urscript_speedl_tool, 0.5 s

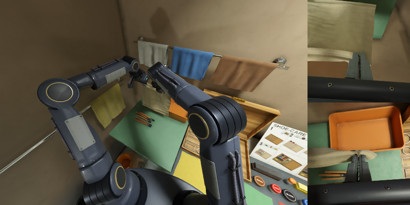R 71 425 522, 25 86 44, 86 1 -50, 2. L -64 424 602, 25 87 44, -87 0 50, 2. Base. Head 15 45. Camera 736, 0 71 70, 100 0 0

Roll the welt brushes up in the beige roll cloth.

speedl(in_tool([0.007, 0.131, 0.004, 0.00, 0.00, 0.00]), a=5) # right
rq_move(248) # right
speedl(in_tool([-0.004, -0.131, 0.003, 0.00, 0.00, 0.00]), a=5) # left
rq_move(248) # left
set_base([0.000, 0.000, 0.000])
set_head([0.00, 0.00])
